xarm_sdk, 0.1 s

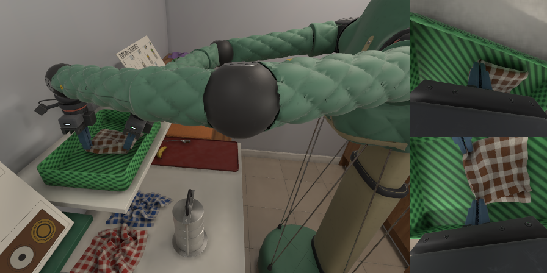R 877 300 420, 45 6 -89, 12 -99 0, 3. L 1004 316 418, -1 0 -100, 12 -99 0, 2. Base. Camera 574 843 827, 9 -84 -54, -99 -12 2
right.set_servo_cartesian([876.8, 299.6, 420.2, -180.0, -26.9, 7.0])
right.set_gripper_position(25)
left.set_servo_cartesian([1003.8, 316.0, 418.1, 179.9, 0.5, 6.9])
left.set_gripper_position(19)
base.move(0.0, 0.0, 0.0)

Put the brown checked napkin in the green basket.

right.set_servo_cartesian([875.9, 305.5, 412.5, -179.9, -27.0, 7.1])
right.set_gripper_position(0)
left.set_servo_cartesian([1004.3, 320.4, 410.0, 179.9, 0.2, 6.9])
left.set_gripper_position(37)
base.move(0.2, 0.0, 0.0)
